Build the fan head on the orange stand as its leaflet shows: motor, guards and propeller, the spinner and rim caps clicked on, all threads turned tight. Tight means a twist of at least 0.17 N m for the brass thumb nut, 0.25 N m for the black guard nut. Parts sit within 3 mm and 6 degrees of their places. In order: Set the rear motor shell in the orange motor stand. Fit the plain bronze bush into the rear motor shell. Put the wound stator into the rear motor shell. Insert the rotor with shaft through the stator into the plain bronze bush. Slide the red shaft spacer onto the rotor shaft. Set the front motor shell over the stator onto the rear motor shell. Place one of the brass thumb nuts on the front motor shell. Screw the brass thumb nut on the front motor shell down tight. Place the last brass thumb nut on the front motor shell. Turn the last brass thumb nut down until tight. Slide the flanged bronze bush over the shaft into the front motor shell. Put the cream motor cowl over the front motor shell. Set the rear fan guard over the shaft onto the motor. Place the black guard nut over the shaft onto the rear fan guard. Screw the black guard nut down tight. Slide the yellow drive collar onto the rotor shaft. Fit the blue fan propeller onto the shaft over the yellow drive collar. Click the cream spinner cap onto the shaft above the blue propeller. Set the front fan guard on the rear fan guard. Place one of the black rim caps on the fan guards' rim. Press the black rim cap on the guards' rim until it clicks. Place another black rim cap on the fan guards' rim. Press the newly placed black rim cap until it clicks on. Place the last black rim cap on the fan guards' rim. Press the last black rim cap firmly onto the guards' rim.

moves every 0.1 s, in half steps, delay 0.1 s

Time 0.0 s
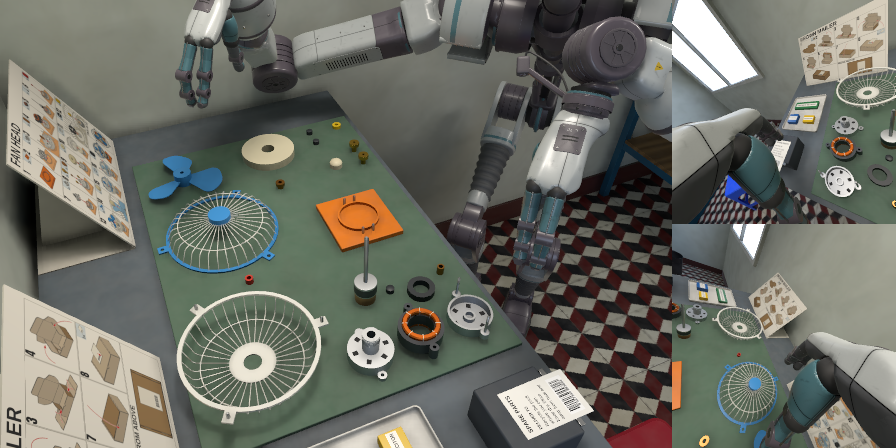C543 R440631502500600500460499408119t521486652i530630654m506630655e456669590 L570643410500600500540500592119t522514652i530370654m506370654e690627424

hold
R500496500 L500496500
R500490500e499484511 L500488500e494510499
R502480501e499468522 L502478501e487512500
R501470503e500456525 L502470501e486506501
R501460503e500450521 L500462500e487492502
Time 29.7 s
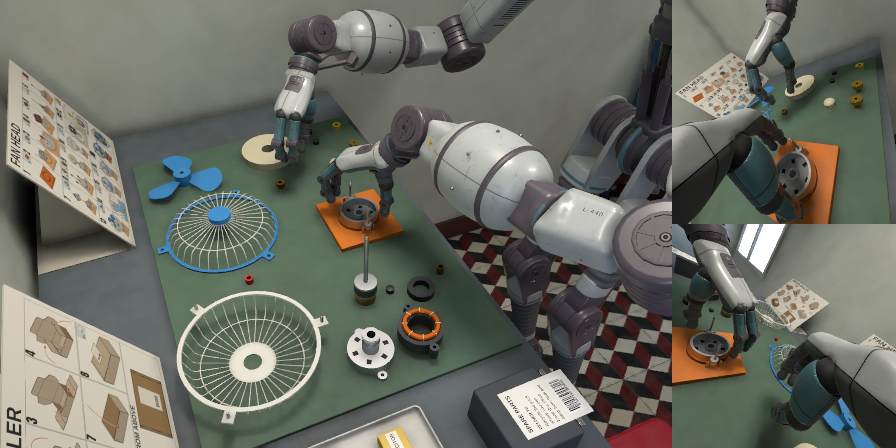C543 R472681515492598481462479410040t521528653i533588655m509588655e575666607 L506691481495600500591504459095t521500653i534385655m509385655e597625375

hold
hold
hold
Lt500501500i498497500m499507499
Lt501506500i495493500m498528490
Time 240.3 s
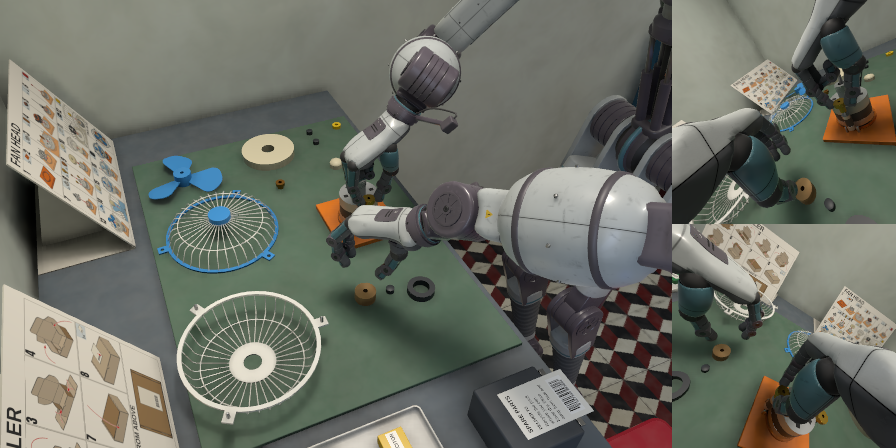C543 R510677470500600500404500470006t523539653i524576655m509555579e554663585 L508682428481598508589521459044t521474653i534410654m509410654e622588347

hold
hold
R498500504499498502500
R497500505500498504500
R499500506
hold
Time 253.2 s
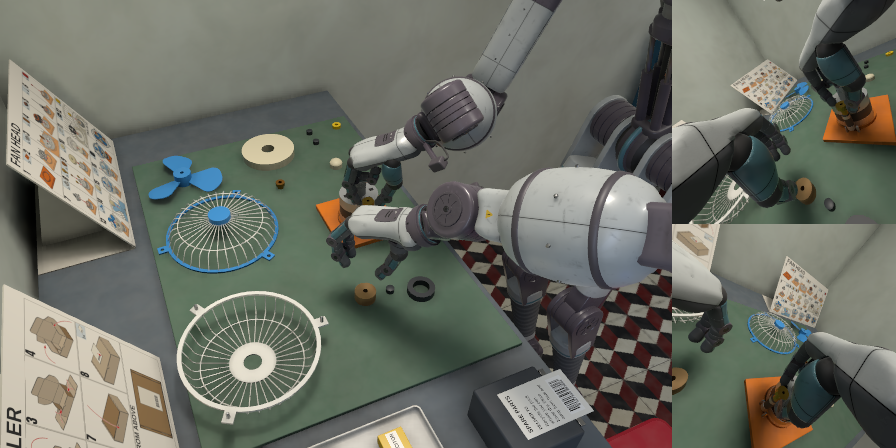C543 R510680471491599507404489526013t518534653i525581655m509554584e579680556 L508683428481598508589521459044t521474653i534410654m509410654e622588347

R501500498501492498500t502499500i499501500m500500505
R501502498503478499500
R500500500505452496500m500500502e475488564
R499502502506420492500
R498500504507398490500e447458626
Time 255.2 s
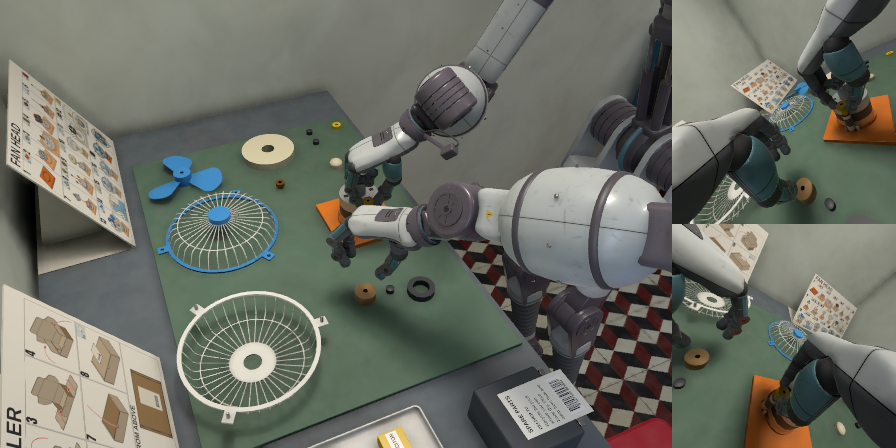C543 R510680471492600505401492507005t519539652i524575654m509554587e577679564 L508682428481598508589521459044t521474653i534410654m509410654e622588347

R500498500505510503500t501498500
R500498500504484500500i500500499e484494521
R500498500505450498500t501499500
R500500500507416495500t501499500i500500499
R499500502507396490500e447460628
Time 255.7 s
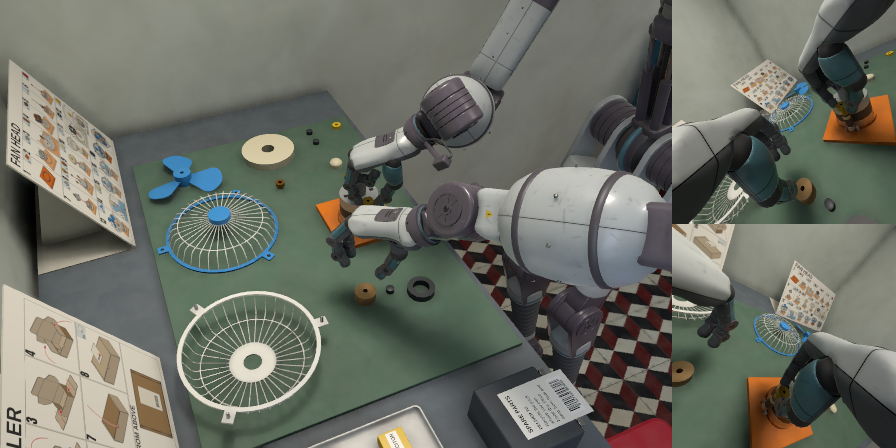C543 R510680471491599508401490512008t520537652i523578654m509554589e577679561 L508683428481598508589521459044t521474653i534410654m509410654e622588347

R499500502507388490500t500499500
R499498502506388489500
R500500500507388488500t501498501i499506502m499500504
R500498500504412488500t501502501
R498496499499452493500t501503501
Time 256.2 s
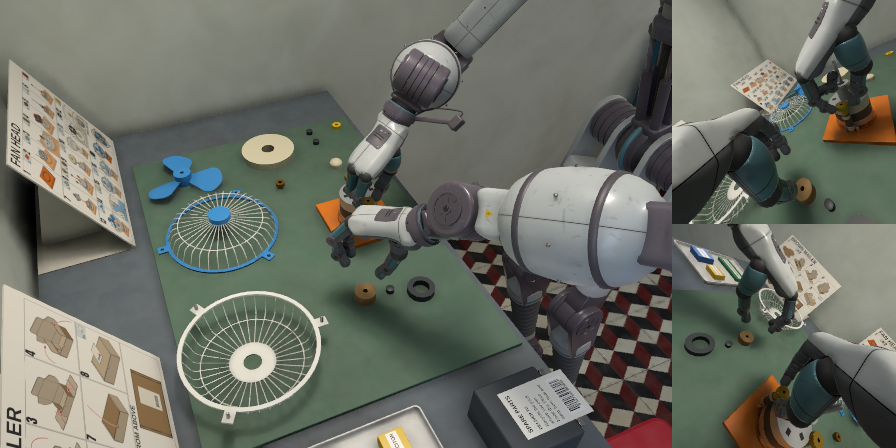C543 R510680471490599510433500426011t521535652i523579654m509554590e560666589 L508682429481598508589521459044t521474653i534410654m509410654e622588347

R500498500496490495500t500505500i500501500
R500500500494516499500i501494499
R500500500495550502500t501513496i502485496m500500497
R500500500493584505500t502521493i503478493m500499496
R501500498491606509500t503522492i503480493
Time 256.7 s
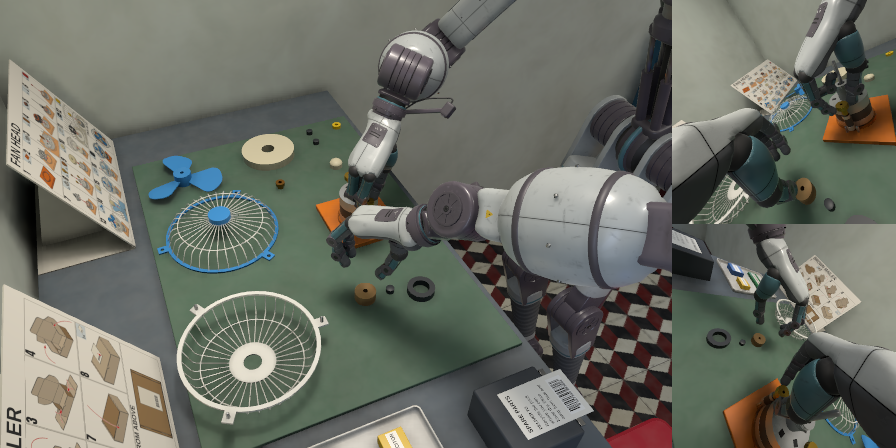C543 R510680471492599507437501422008t521538653i524578654m508554592e559664592 L508682429481598508589521459044t521474653i534410654m509410654e622588347

R502498496492612511500t503522493i503481494m501500496e568564385
R499498497493614512500t505521493m501500496
R499496497494614511500t506520494i503483495e548540358
R501498498497590510500t504510498i501492498m500499500
R501498498501550507500t501500500i500501500m499500503
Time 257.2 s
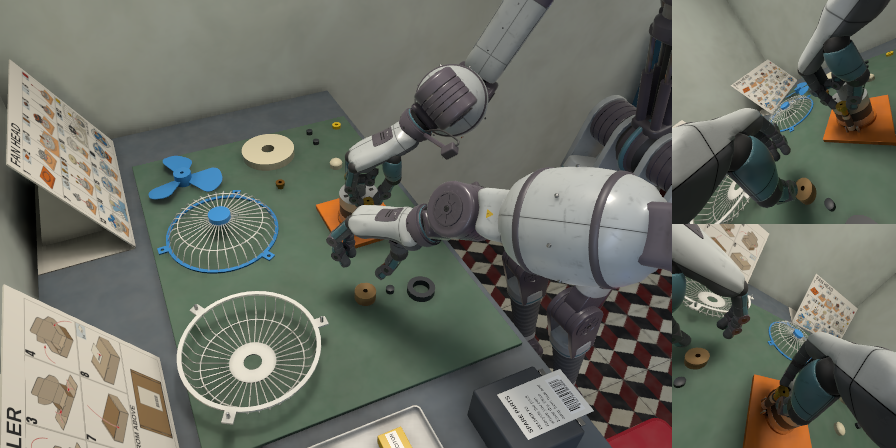C543 R510680471493600505401492507004t518540652i524576654m509554586e577679564 L508682428481598508589521459044t521474653i534410654m509410654e622588347

R501498498503510504500t501499500
R500498500504482500500t501499500i500500499
R499498502506450497500i500500499
R498500499508418493500t500499500i499500500e459474603
R498500499508396493500
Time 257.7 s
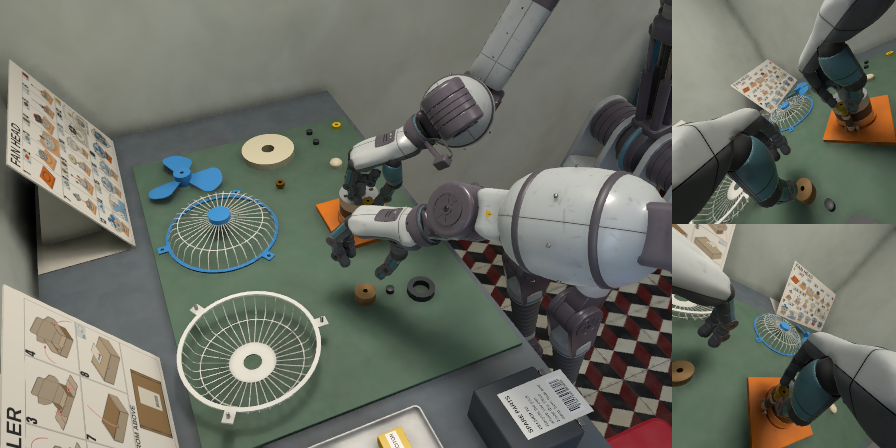C543 R510680471491599508401490512008t518538653i524579654m508554589e577680561 L508682428481598508589521459044t521474653i534410654m509410654e622588347

R499500502507388490500
R501500503507386488500i500499499e430432623
R500498500505388487500t503500501i499502501m500500503
R498496499501414489500t503503501i499503501m500501504
R500498500499452493500t503505499i500498500m500501503
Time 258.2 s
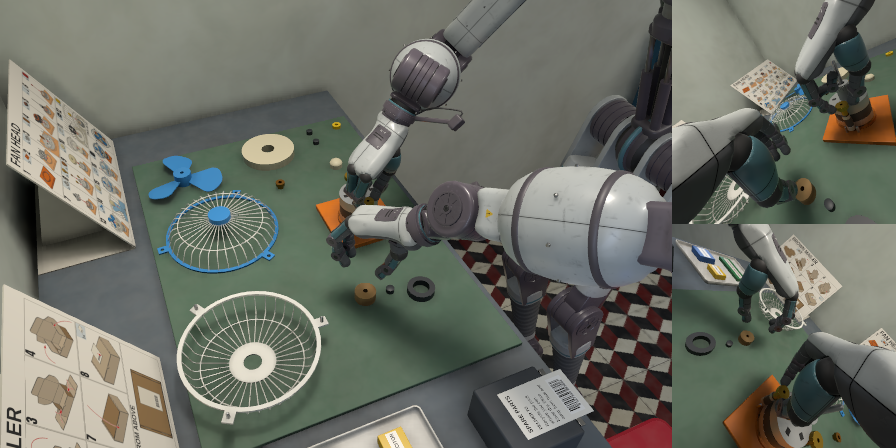C543 R510680471490599510433501426010t518536653i523579654m508554590e559665590 L508682429481598508589521459044t521474653i534410654m509410654e622588347

R500500500497490496500t502513496i502488496m500501498
R500500500496516500500t503521493i504480493m500500496
R501498498494550503500t503522493i503482494
R501498498493584505500m500500496
R501498498491606509500m500500496
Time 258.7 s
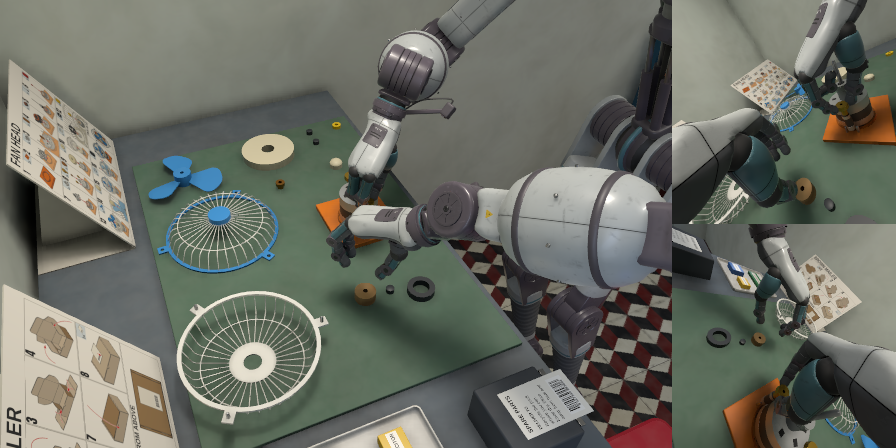C543 R510680471491599508437501422005t521540652i525576653m508554589e559664592 L508683429481598508589521459044t521474653i534410654m509410654e622588347

R499498497492614511500m500500496e569566383
R499498497492614511500i503482494m500500496
R499496497493614512500t503519494i503483495e552542360
R501496498497590510500t501509498i501492498m500500499
R499498497501550507500t501500500i499500500m500500502
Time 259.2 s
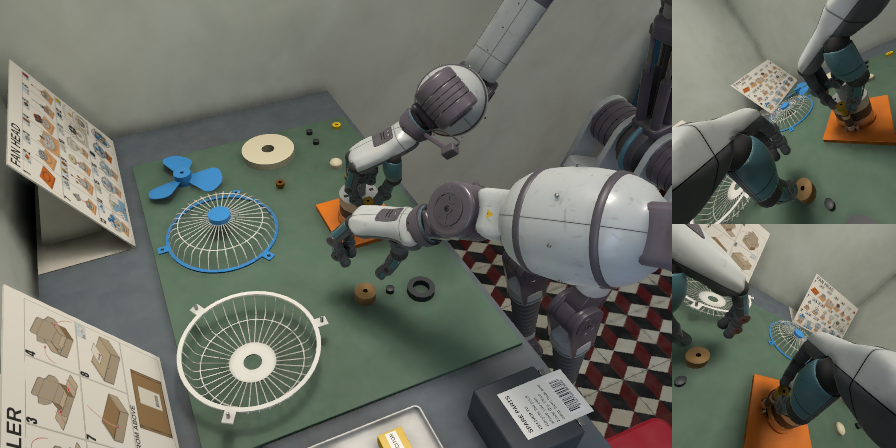C543 R510680471492600506401492507005t521540652i524576654m508555583e577679564 L508682428481598508589521459044t521474653i534410654m509410654e622588347

R498498499503510504500t501499500i500500499
R499498502504484500500t501499500i500500499
R499500502504452497500t501500500i500501500e476486562
R498500499506418494500t501499500
R497500501509396491500i499501500
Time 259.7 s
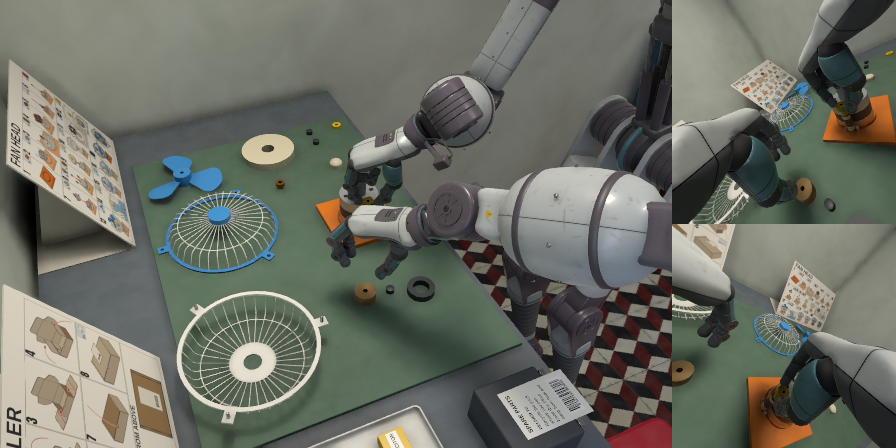C543 R510680471491599508401490512008t521538653i524578654m508555585e577679561 L508682428481598508589521459044t521474653i534410654m509410654e622588347

R499500502507388490500e436446629
R499500502506386489500i500499499
R500498500505388487500t499499500i499503501m500500504
R500496500503414490500i500500501m500500508
R500496500499452493500
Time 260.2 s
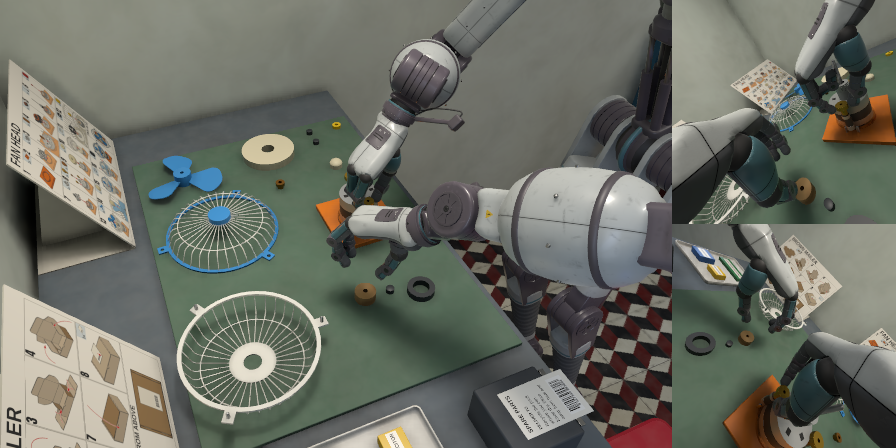C543 R510680471490599510433501426010t522536653i523579654m509555586e559665590 L508682429481598508589521459044t521474653i534410654m509410654e622588346

R502502501496490495500i500496500
R500500500496516498500i500496500
R500500500495550502500i500501500
R500500500492584507500t501509498i501492498m500500498
R503500499491606509500t502519495i503484494m500499496
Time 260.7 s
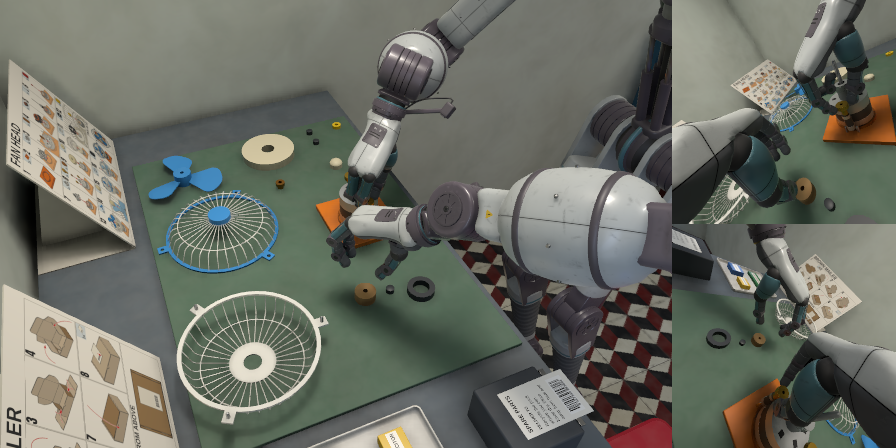C543 R510680471492599508437501422010t521535653i523578655m509555593e558664592 L508682428481598508589521459044t521474653i534410654m509410654e622588347

R504498497492612511500t503523493i504479492e569564383
R502496496495586509500m500500496
R504496497499544506500i503481493m500500496
Rm500500496
Rt506520494m500500496
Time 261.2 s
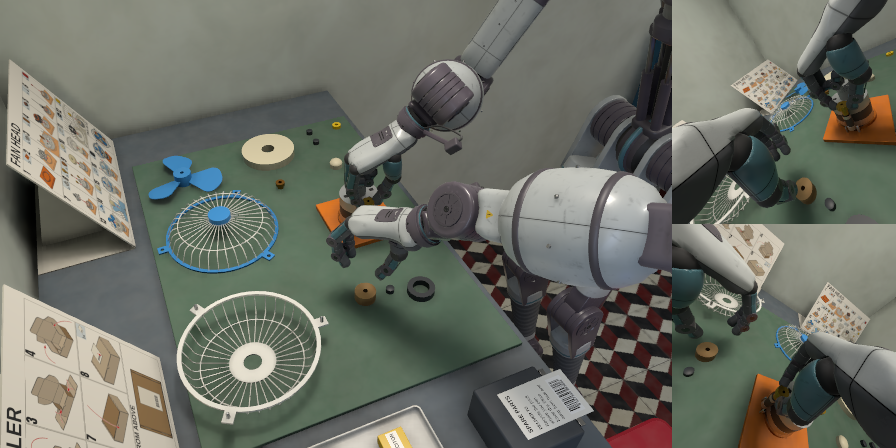C543 R510680471492600506401493486005t519540652i525575654m509554587e573677572 L508683428481598508589521459044t521474653i534410654m509410654e622588347

Rm500500496
R499496497500528504500
R498498499496570507500m500500496e526520412
R501498498494574506500
R502496496498542504500
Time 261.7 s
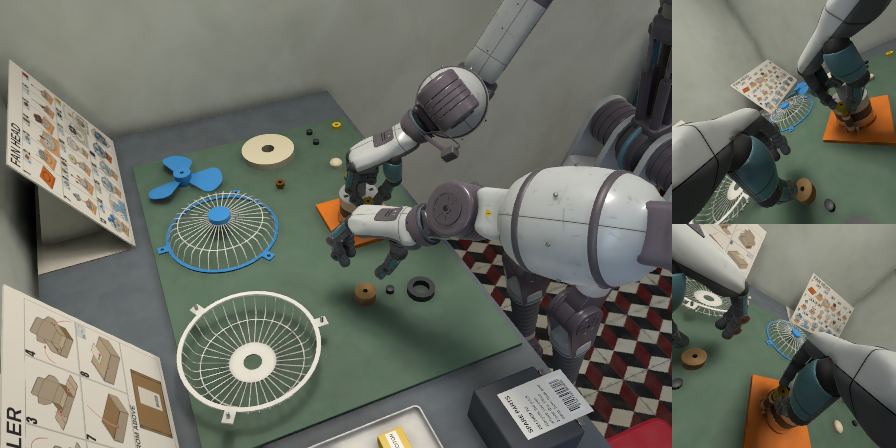C543 R510680471491599507401491508005t520539652i525575654m509554581e576679564 L508682429481598508589521459044t521474653i534410654m509410654e622588347

Rm500501499
hold
Rt506518494i502481493
R499498497501502503500t503509498i501491498
R498498499499506502500t499500500i501500500m500499500
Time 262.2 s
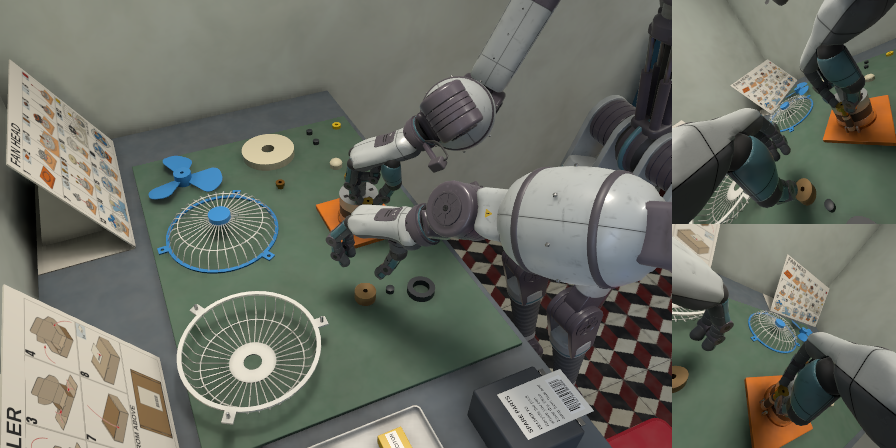C543 R510680471492599507404490526005t520540652i525576654m509555579e578680557 L508682429481598508589521459044t521474653i534410654m509410654e622588347

R498498499500498500500t499500500i501500500
R498498499501482498500t499499500i500500499
R500500500505450496500i499501500e477488565
R499502502507416495500t501499500
R499500502508396493500t501498500i500502500
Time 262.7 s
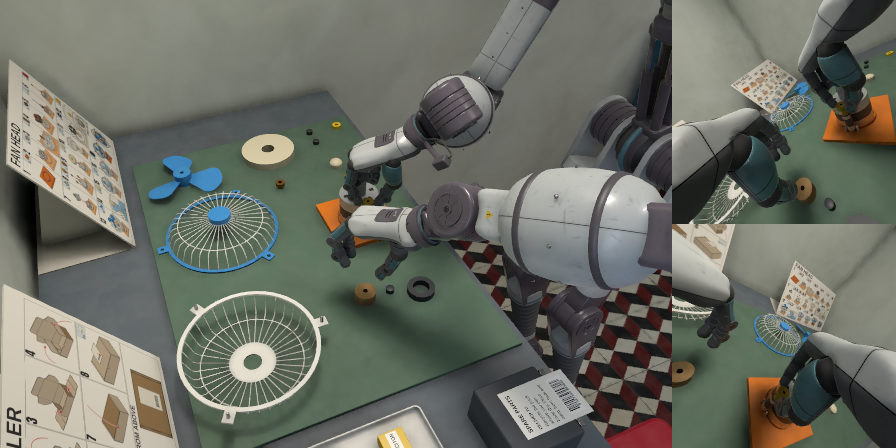C543 R510680471491599508401491512008t519538653i524578654m509554579e576679561 L508683428481598508589521459044t521474653i534410654m509410654e622588347

R499500502507388490500t500498499e438446630
R500500500507388488500
R500500500505388487500t501499500i499502500m500500503
R500498500502412488500t502502501i499498500m500500514
R499498502499452493500
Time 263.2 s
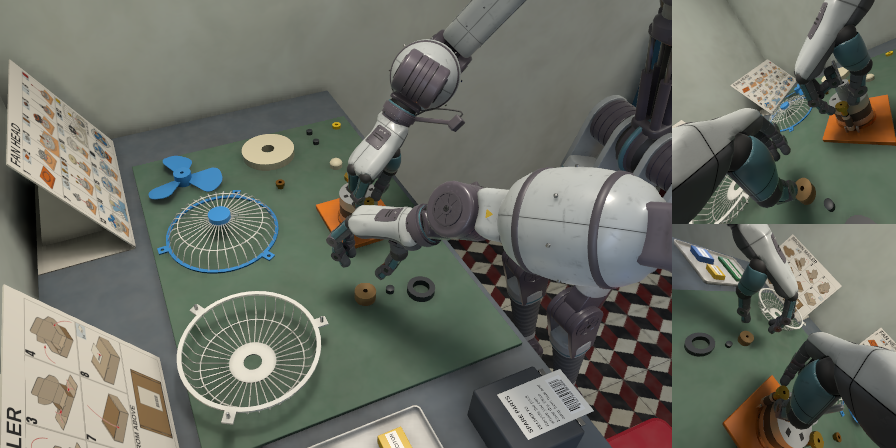C543 R510680470490599510433500426012t520535652i524580654m509554579e559665589 L508683429481598508589521459044t521474653i534410654m509410654e622588347

R502500501497490496500t501500501i500497501
R502500501496516498500t500498500i500497500
R500500500495548502500t500501500i500501500
R500502500492584507500t501510498i501492498m500500498
R502502501491606509500t502519495i503484495m500499496
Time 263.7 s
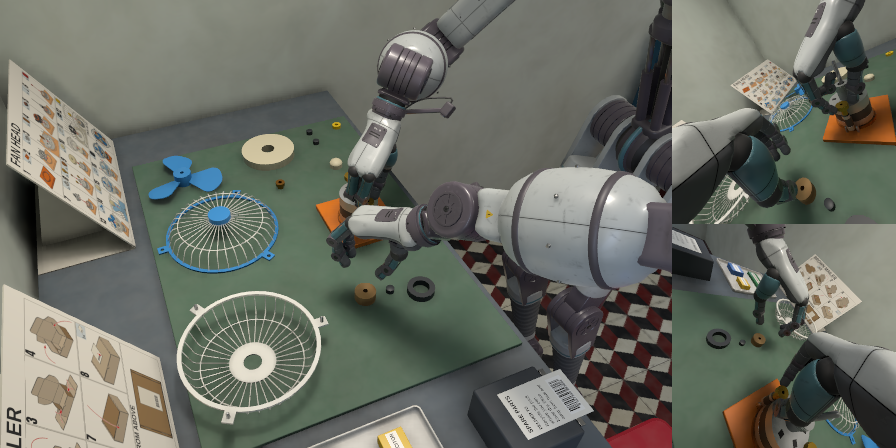C543 R510680471492599508437501422011t521534653i523578655m509554593e558664592 L508683428481598508589521459044t521474653i534410654m509410654e622588347

R503498499492612511500t502523493i503479493e569564383
R501498498494614511500m500500496
R501498498494614511500m500500497e550540359
R502498496497588510500t502510497i501491497m500500499
R502496496501548507500t501500500i500501500m500500502
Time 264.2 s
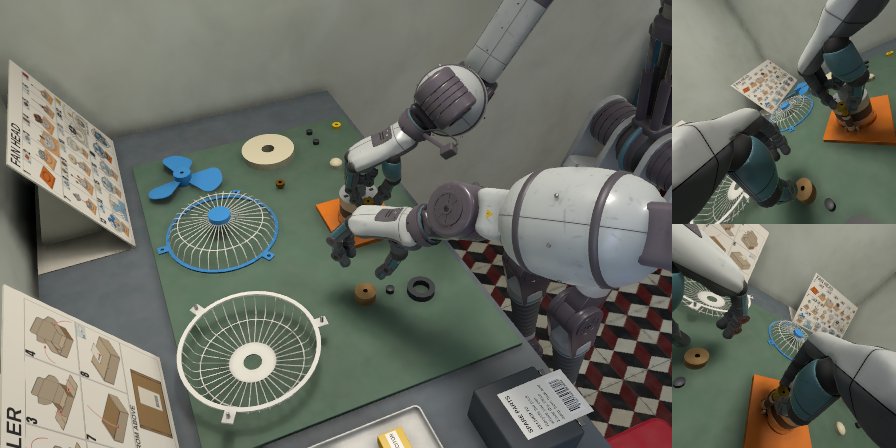C543 R510681471493600505401492507005t519539652i524575654m509554587e576679564 L508682428481598508589521459044t521474653i534410654m509410654e622588347

R501496498503510504500t502499500
R500498500504482500500t502499500i501500500
R500498500506450497500t501499500i500500499e473486563
R498500499508418493500t501498500i500501500
R497500501509396491500t501497500i500502500e446458627
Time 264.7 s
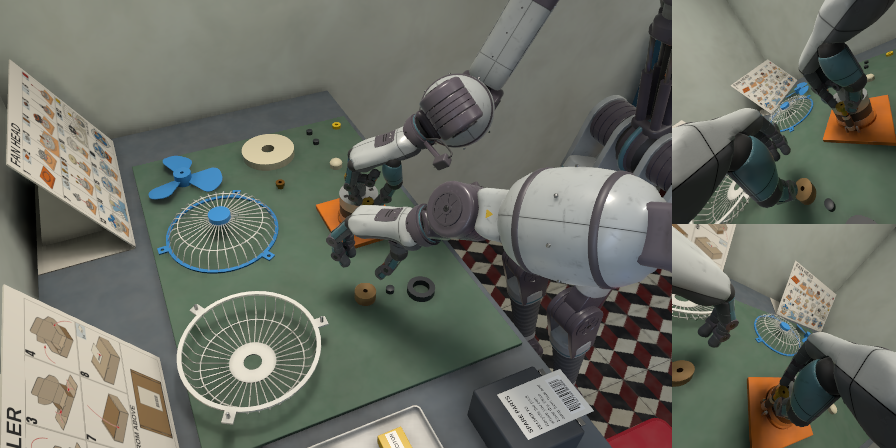C543 R510680471491599507401491512008t520537652i524578655m509554589e576679562 L508682428481598508589521459044t521474653i534410654m509410654e622588347

R499500502507388490500
R501500503506386489500i500501500
R502500501504388488500t501499501i499501500m500500504
R500498500503414490500t500503501i499498501
R498496499499452493500t500504501i500497501
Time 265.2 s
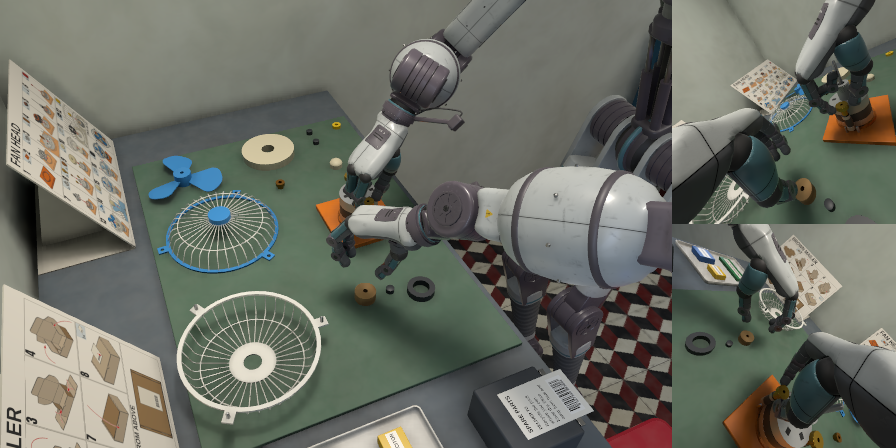C543 R510681471490599509433500426012t521534653i524580655m509554590e560665590 L508683429481598508589521459044t521474653i534410654m509410654e622588347

R501500498496490495500t500505500i500495500
R500500500496516498500t500502499i500497499
R500500500495548502500t501510497i502490497m500500498
R500500500493582505500t502517495i503483494m500499496
R503500499491606509500t503522493i504478492e570570408
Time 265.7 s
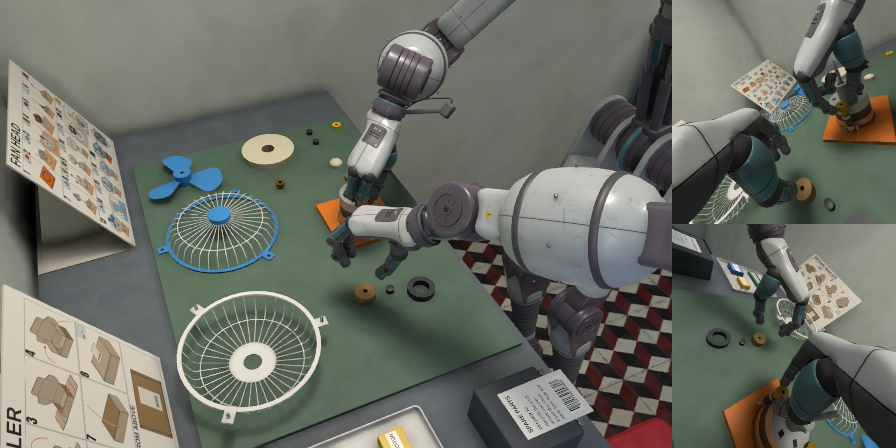C543 R510680471492599508437501422008t521537653i524577655m509554593e558664592 L508683428481598508589521459044t521474653i534410654m509410654e622588347

R503498499492614511500t504522493i503478492m500500496
R501498498493616512500m500500496
R501498498494614511500i503480493e551542357
R501498498497588510500t503510497i502490497m500499500
R501496498501548507500t501500500i501500500m500500502
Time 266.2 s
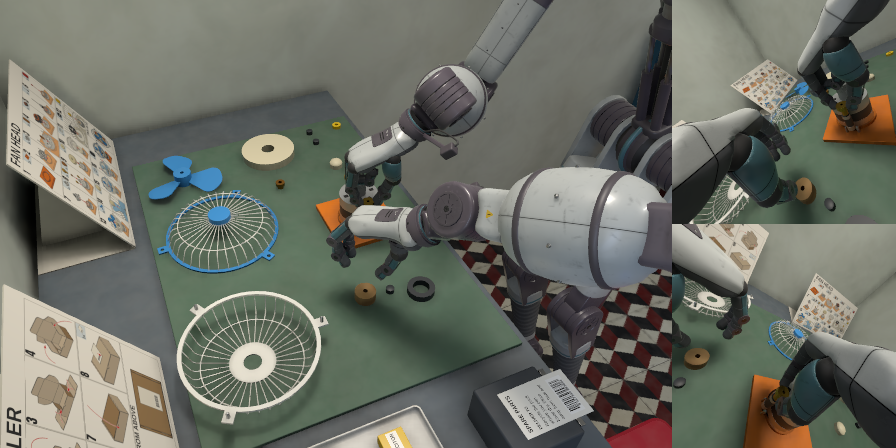C543 R510680471493600505401492507005t518539652i524575654m509554586e576679564 L508682428481598508589521459044t521474653i534410654m509410654e622588347

R500496500503510504500t501499500
R500498500504484500500t501499500i500500499
R500500500506452497500t501499500i500500499m500500501
R498500499508418493500t501499500i500501500e459472603
R500500500509394491500t500497500i499503500
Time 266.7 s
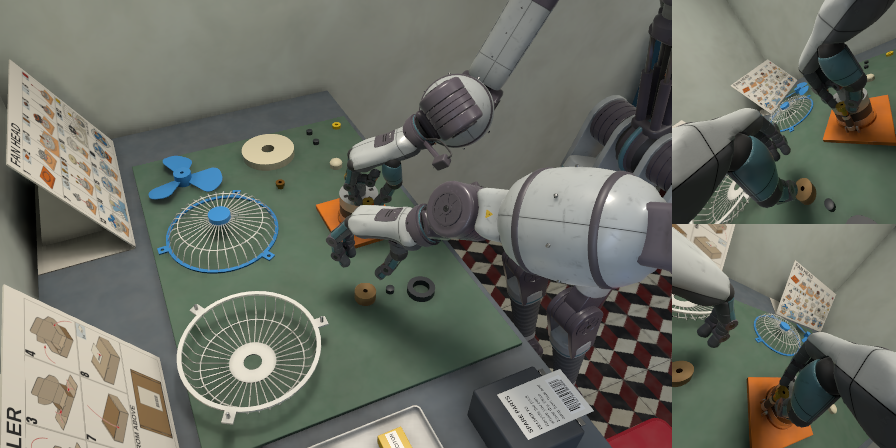C543 R510680471491599507401491512008t518537652i524578654m509553588e576679561 L508682428481598508589521459044t521474653i534410654m509410654e622588347

R499498502507388490500t500497500
R501502503506388489500t500497500i500501500e432434623
R500498500504388488500t503499501i499501501m500501504
R500498500503412490500t503504501i500498501
R498496499499452493500i500495500
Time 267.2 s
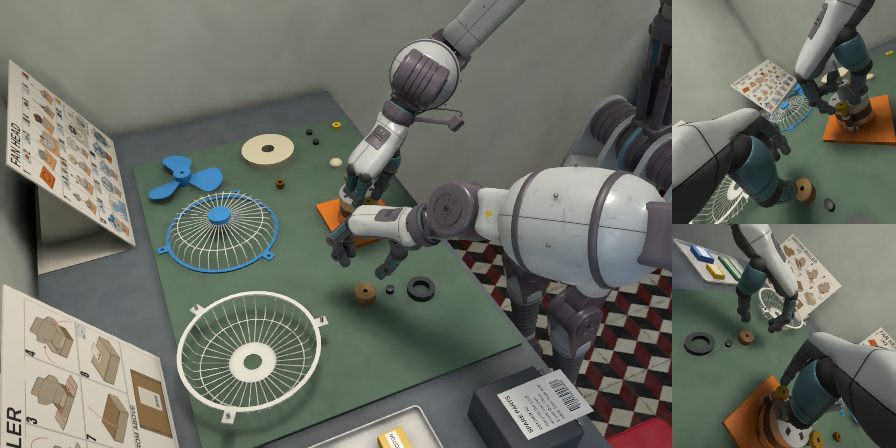C543 R510681471490599510433500426013t519533653i524580655m509553590e559665590 L508683429481598508589521459044t521474653i534410654m509410654e622588347

R500500500497490494500t501506500
R502500501496516498500t500502499
R503500499494548503500t501510497i501490497m500500498
R500500500492584507500t502518495i503481494m500499496
R500500500491606509500t503523493i504476491
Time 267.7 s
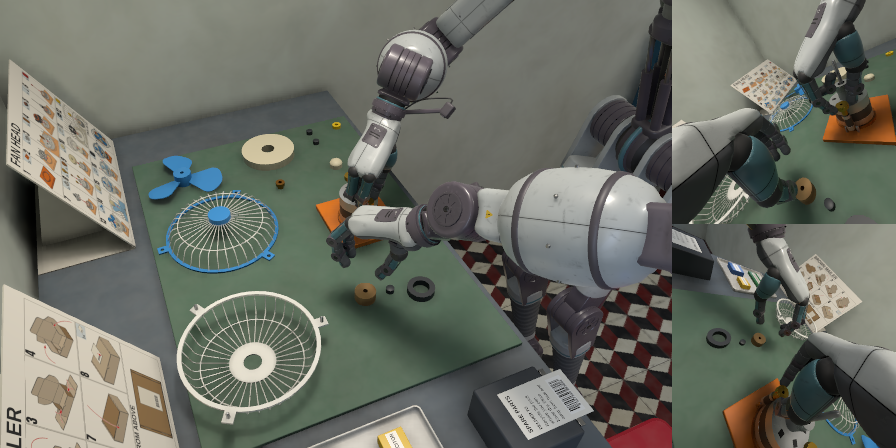C543 R510680471492599508437501422008t521537653i524577655m509554592e558663592 L508683428481598508589521459044t521474653i534410654m509410654e622588347

R501498498493614510500m500500496
R501498498494614511500t503523493m500500496e561554369
R501498498493614512500t503521493i504479492
R501498498497588510500t502510497i502490497m500499500
R501498498501548507500t501500500i500501500m500500502
